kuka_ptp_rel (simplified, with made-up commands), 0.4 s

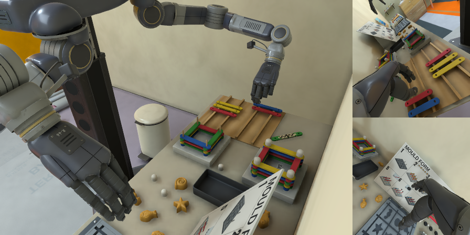R joints 99 74 -54 103 82 -91 -3, 371 -472 1053, 0 0 -100, 100 0 0, 96, tips 15 -12 123, 21 106 124, 4 106 125, -13 107 122, -28 104 102. L joints 44 77 -90 59 117 -82 -90, 524 218 865, 0 -1 -100, 19 98 -1, 19, tips 15 -30 125, 23 -64 125, 6 -64 125, -10 -40 66, -22 -39 60. Torso joints 546. Base. Camera 629 -660 1397, -38 72 -58, 90 43 -7

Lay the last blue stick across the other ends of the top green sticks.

R: PTP_REL {A1 0.03, A2 0.07, A3 0.09, A4 0.01, A5 0.09, A6 -0.06, A7 0.01}
L: PTP_REL {A1 -4.62, A2 -3.08, A3 0.92, A4 -17.88, A5 -0.90, A6 -3.94, A7 -13.10}
L: GRIP(19.2)
